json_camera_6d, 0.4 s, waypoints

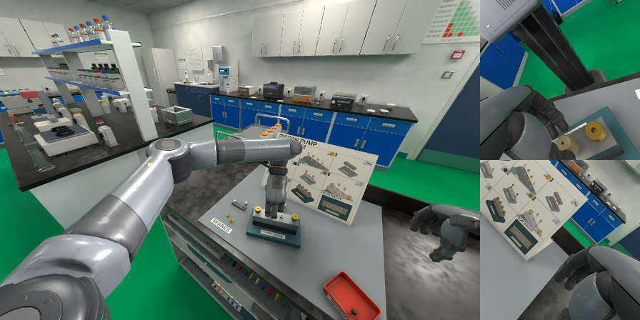R 444 190 377, 0 85 52, 40 -48 78, 57, tips 17 10 124, 27 83 125, 6 84 125, -16 84 121. L 111 180 592, 3 81 59, 14 -59 80, 26, tips 16 -26 124, 25 -68 125, 6 -68 124, -13 -40 66. Base. Camera 583, 0 -85 -52
{"right": {"position": [0.444, 0.190, 0.377], "rotation": [-0.916, -0.208, 0.342, 0.400, -0.477, 0.783], "gripper": 0.057, "thumb": [0.017, 0.010, 0.124], "index": [0.027, 0.083, 0.125], "middle": [0.006, 0.084, 0.125], "ring": [-0.016, 0.084, 0.121]}, "left": {"position": [0.111, 0.180, 0.592], "rotation": [-0.990, -0.057, 0.129, 0.138, -0.588, 0.797], "gripper": 0.026, "thumb": [0.016, -0.026, 0.124], "index": [0.025, -0.068, 0.125], "middle": [0.006, -0.068, 0.124], "ring": [-0.013, -0.040, 0.066]}, "base": [0.000, 0.000, 0.000]}

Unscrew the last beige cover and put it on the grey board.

{"right": {"position": [0.443, 0.190, 0.377], "rotation": [-0.916, -0.208, 0.342, 0.400, -0.477, 0.782], "gripper": 0.057, "thumb": [0.017, 0.010, 0.124], "index": [0.027, 0.084, 0.125], "middle": [0.006, 0.083, 0.125], "ring": [-0.016, 0.084, 0.121]}, "left": {"position": [0.110, 0.182, 0.596], "rotation": [-0.641, -0.397, 0.657, 0.764, -0.416, 0.494], "gripper": 0.014, "thumb": [0.016, -0.028, 0.124], "index": [0.024, -0.056, 0.124], "middle": [0.006, -0.059, 0.125], "ring": [-0.013, -0.040, 0.066]}, "base": [0.000, 0.000, 0.001]}
